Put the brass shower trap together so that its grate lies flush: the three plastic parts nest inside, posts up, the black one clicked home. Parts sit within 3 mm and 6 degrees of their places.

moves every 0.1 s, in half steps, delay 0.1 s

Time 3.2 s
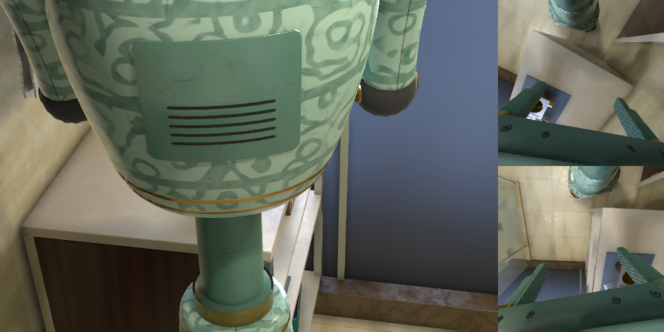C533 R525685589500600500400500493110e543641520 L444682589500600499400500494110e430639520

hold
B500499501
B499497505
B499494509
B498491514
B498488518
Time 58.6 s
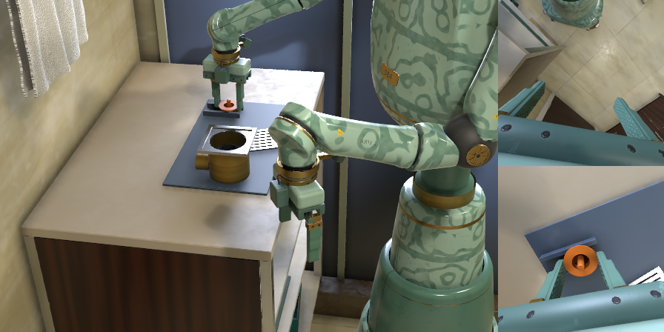C533 R478756710500600499596500473050e541666701 L513724535501600500535500406110e583681542

R500494503501438501500
R500494503501440501500
R503494503503442500500
R503496500501456499490
R504496498500472500490
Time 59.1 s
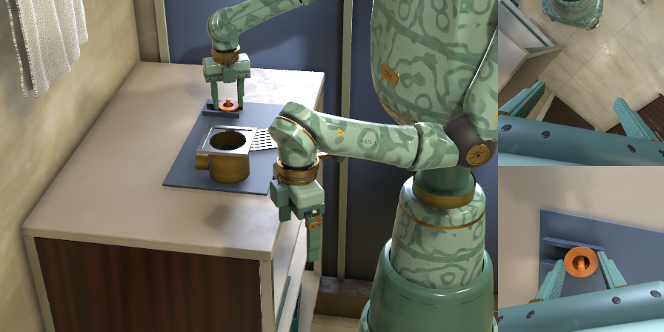C533 R478756711500600500597500524052e540664703 L512724536501600500535500406110e583681542

R504496498500494500490
R504494498500516500500
R503494500499540499500
R501494499499556499500
R500496500500562500500
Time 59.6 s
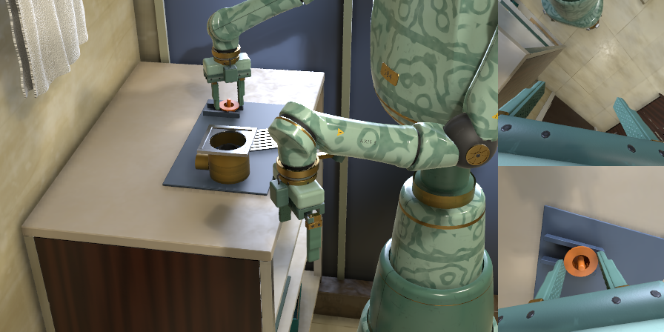C533 R478755711500600500597500522052e540664703 L513724536501600500535500406110e583681542

R500496500499564501500
R500496497499564501490
R500496497500562500490
R499494499500562500490
R499494499499564501500
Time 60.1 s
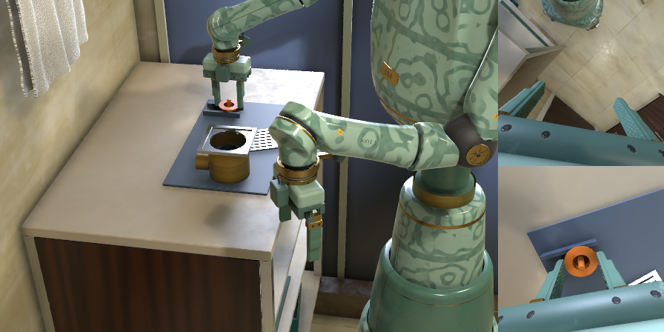C533 R478755711500600500594500467050e541665702 L513724536501600500535500406110e583681542

R500496503499566501500
R501500501500494500460
hold
hold
hold
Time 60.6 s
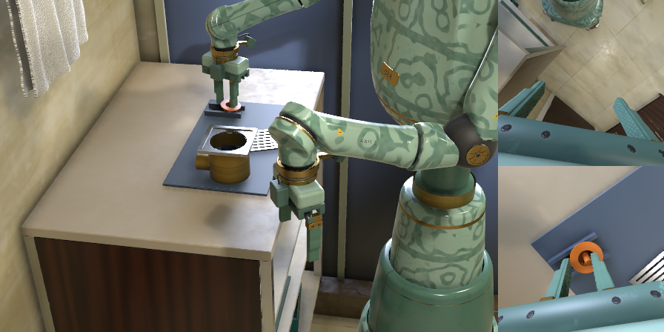C533 R477754711499600500584501446031e541665702 L513724536501600500535500406110e583681542

hold
R501498499500500500500
hold
hold
hold
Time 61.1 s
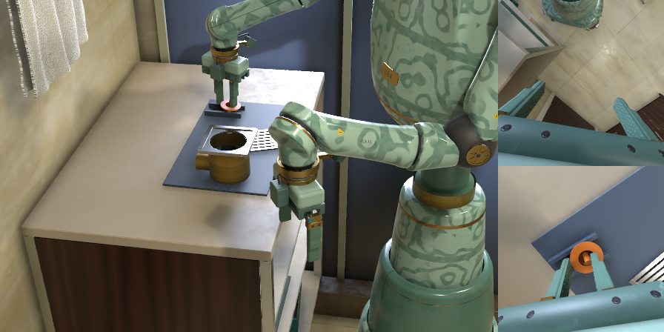C533 R477754711499600500585501447031e541665702 L513724536501600500535500406110e583681542

hold
hold
R496500504501500501540
R496500504501500501540
R496500504501500501540
